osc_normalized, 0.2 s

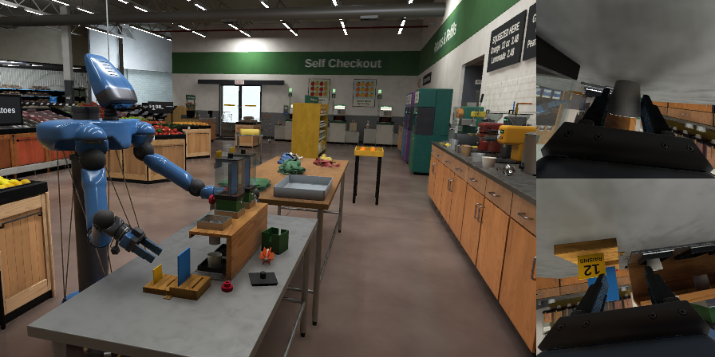R 578 -540 88, 83 14 -55, -17 99 0, 64. L 768 113 33, 29 -79 -55, 94 35 0, 54. Base. Camera 1317 -1797 634, -24 95 -18, 97 25 3

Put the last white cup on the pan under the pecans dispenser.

[0.000, 0.000, 0.000, 0.000, 0.000, 0.000, -0.37, 0.005, 0.002, 0.074, 0.000, 0.000, 0.000, -0.11, 0.000, 0.000, 0.000]
